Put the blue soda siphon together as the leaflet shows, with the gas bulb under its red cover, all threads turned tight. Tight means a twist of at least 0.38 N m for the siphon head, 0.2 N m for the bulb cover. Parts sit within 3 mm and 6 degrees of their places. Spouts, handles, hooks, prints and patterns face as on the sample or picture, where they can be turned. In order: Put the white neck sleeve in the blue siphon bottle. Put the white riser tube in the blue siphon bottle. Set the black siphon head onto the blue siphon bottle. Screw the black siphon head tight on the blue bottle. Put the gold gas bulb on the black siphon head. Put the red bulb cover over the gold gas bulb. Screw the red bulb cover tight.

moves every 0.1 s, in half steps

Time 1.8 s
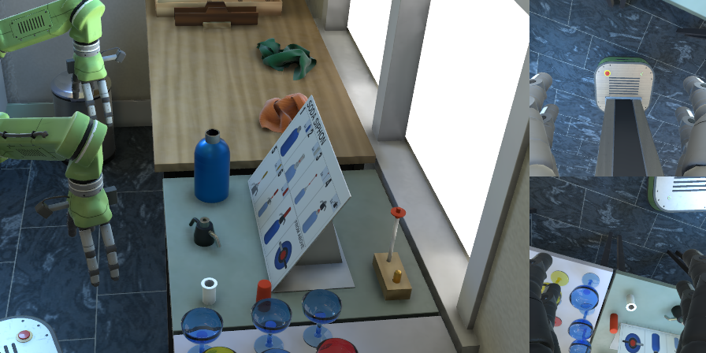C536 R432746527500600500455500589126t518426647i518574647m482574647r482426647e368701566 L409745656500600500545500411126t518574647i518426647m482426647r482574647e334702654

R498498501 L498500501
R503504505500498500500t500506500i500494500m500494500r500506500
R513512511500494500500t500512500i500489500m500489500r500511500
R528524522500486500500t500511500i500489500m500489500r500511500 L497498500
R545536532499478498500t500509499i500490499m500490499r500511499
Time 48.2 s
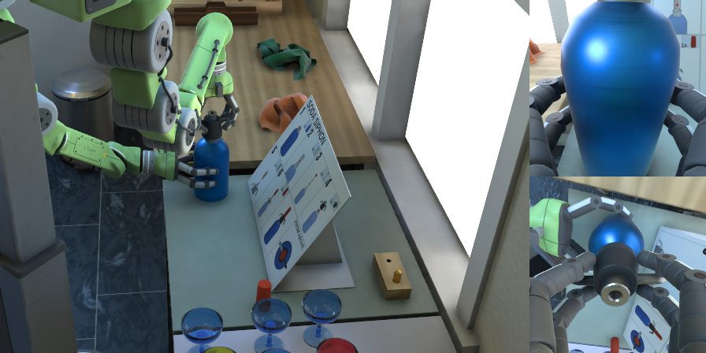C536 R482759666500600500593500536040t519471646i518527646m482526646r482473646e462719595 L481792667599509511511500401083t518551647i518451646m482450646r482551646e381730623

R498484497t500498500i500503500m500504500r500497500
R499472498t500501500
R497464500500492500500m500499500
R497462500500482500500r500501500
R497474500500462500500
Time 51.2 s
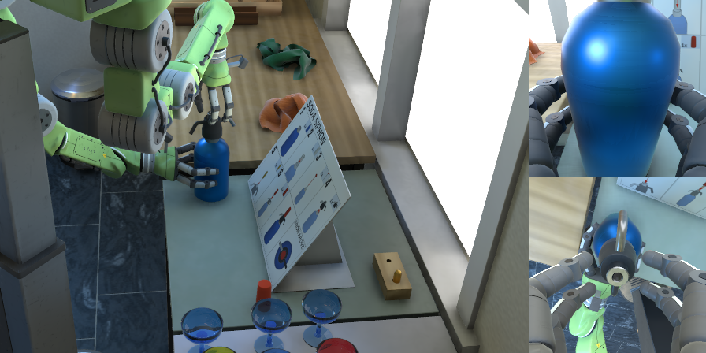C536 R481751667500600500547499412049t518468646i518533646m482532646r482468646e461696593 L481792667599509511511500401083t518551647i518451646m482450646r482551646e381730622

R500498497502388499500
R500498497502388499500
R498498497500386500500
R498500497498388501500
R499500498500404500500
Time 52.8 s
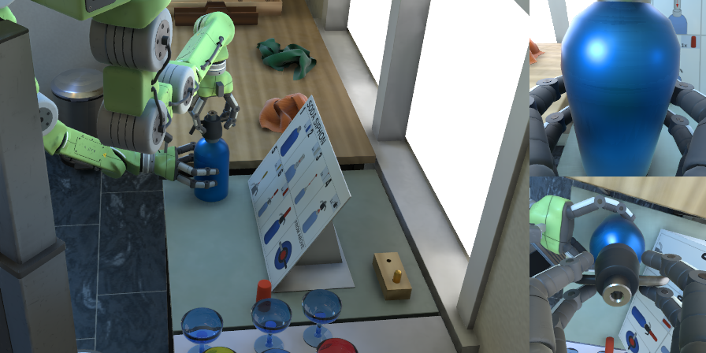C536 R481759666500600500591500541047t518469646i518532646m482531646r482468646e461693592 L481792667599509511511500401083t518551647i518451646m482450646r482551646e381729623

Rt500508500i500492500m500492500r500508500
Rt500506499i500491498m500491498r500509498
Rt500512496i500483494m500483494r500517494
Rt500515494i500479492m500479492r500521492
Rt500514495i500481493m500481493
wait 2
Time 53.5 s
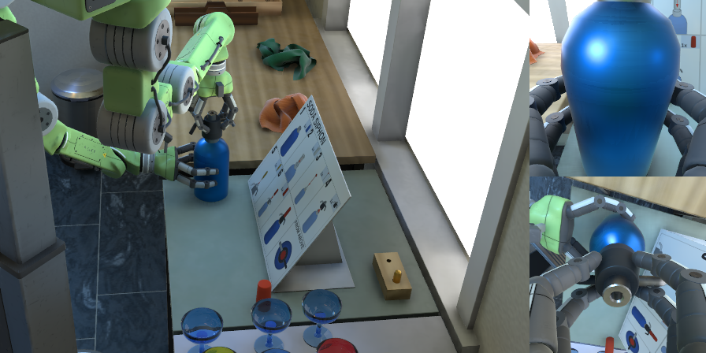C536 R481759666500600500591500541028t519478646i518522645m482522645r482478645e461693592 L481792667599509511511500401083t518551647i518451646m482450646r482551646e381729623

R499498498500526500500
R499498498500558500500
R500498497502586499500
R499498498502604499500
R499498498500612500500t499514495i500480492m500480492r500521492
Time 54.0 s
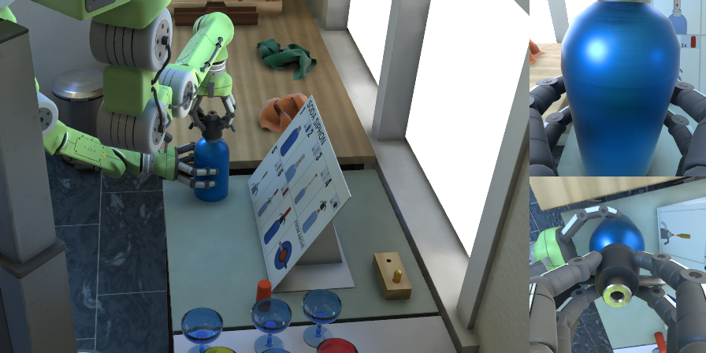C536 R481759666500600500600500496028t519478646i518522645m482522645r482478645e461695592 L481792667599509511511500401083t518551647i518451646m482450646r482551646e381729623

R499498498501614502500t499516494i500477491m500477491r500524491
R499498498502614499500t499518493i500474489m500474489r500527489
R499498498502614499500t500519492i500473488m500472488r500528488
R500500500500614500500
R502500499500614500500
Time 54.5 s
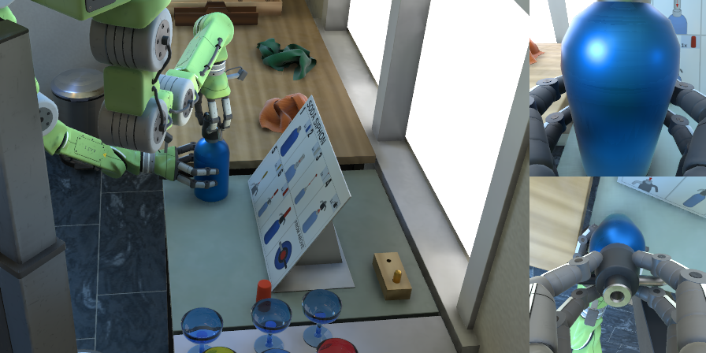C536 R481759666500600500548500412027t519478645i518522645m482522645r482478645e461700592 L481792667599509511511500401083t518551647i518451646m482450646r482551646e381729623

R500500497502614499500
R500498497502614499500
R502498499500614500500
R502500499500614500500e502510503
R500498497500614497500
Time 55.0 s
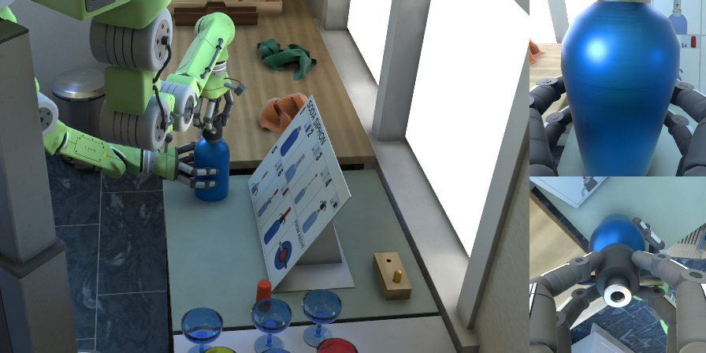C536 R481759667499600500441499419027t519479645i518522645m482522645r482478645e461704592 L481792667599509511511500401083t518551647i518451646m482450646r482551646e381729623

R500498497500614497500
R500500497499614498500
R500500497500614500500
R500498497499614498500
R500498497499614498500
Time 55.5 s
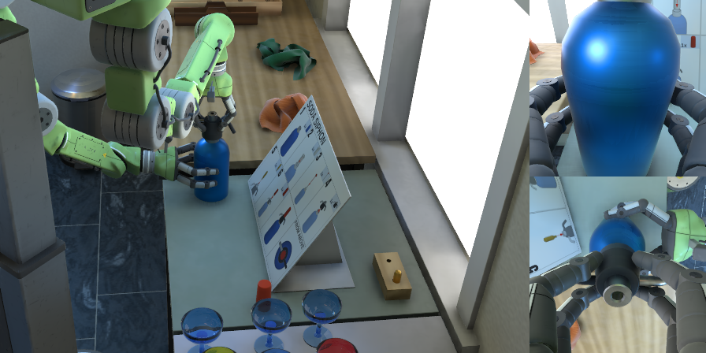C536 R481759667499600500400499499027t519479645i518522645m482522645r482478645e461708593 L481792667599509511511500401083t518551647i518451646m482450646r482551646e381730623

R500500497499614498500
R500500497500614500500 L499498498
R500500497500614500500
R500500497498614501500
R499500498498614501500
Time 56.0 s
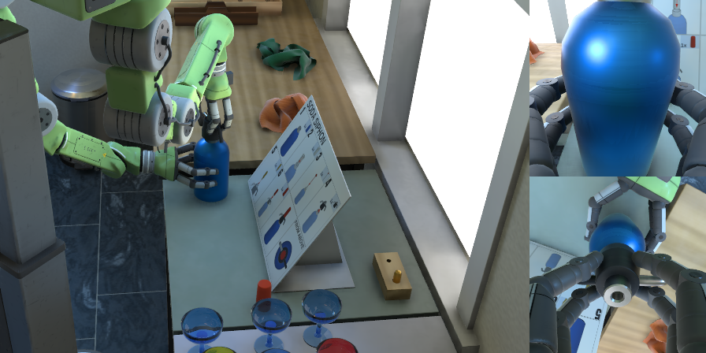C536 R481759666500600501456499590027t519479645i518522645m482522645r482478645e461712593 L481792667599509511511500401083t518551647i518451646m482450646r482551646e381730623

R499500498498614501500
R499500498500614500500
R500500497500614500500
R500500497498614501500
R500500497498612501500
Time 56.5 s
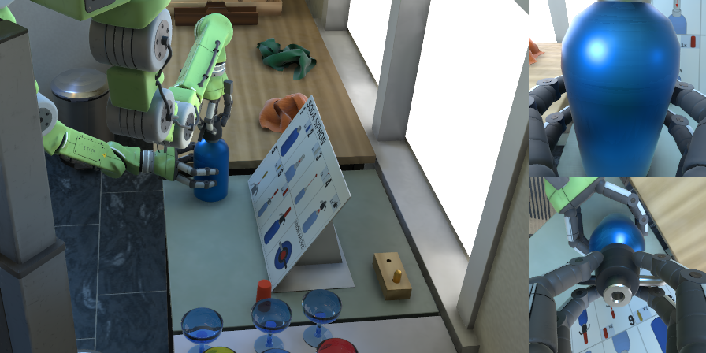C536 R481760666500600500546500589027t519479645i518522645m482522645r482478645e461715594 L481792667599509511511500401083t518551647i518451646m482450646r482551646e381730623

R499500498500596500500
R499500498500574500500
R500498497501542502500
R500498497501516502500t499512496i500481493m500480493r500520493
Rt499511496m500481493r500519493
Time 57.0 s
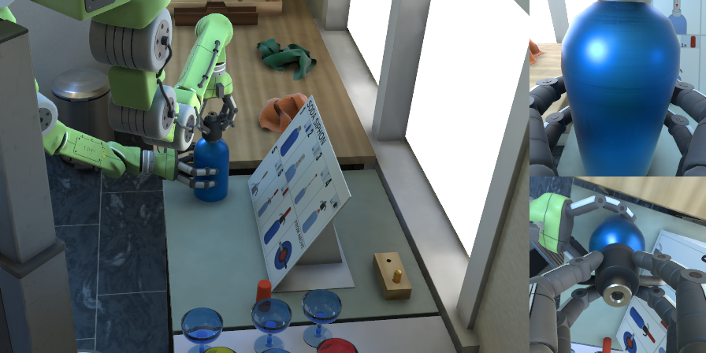C536 R481760666500600500591500543027t519479645i518522645m482522645r482478646e462716594 L481792667599509511511500401083t518551647i518451646m482450646r482551646e381730623

Rt499512495i500480492m500480492r500521492
Rt499510496i500483494m500483494r500517494
Rt500504499i500494498m500494498r500506498
Rt500499500i500501500m500501500r500499500
Rt500499500
Rt500498500i500502500m500502500r500498500
Rt500498500i500502500m500503500r500498500
Rt500494500i500507500m500507500r500493500
R499500498t499492501i500508501m500508501r500492501
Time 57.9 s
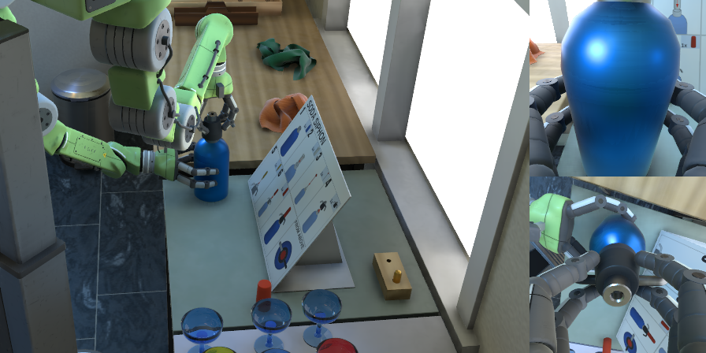C536 R481760666500600500590500543036t519474646i518526646m482526646r482474646e462716594 L481792667599509511511500401083t518551647i518451646m482450646r482551646e381730623

hold
Rt499497501
Rr500499500
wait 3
R500496497
R500486497
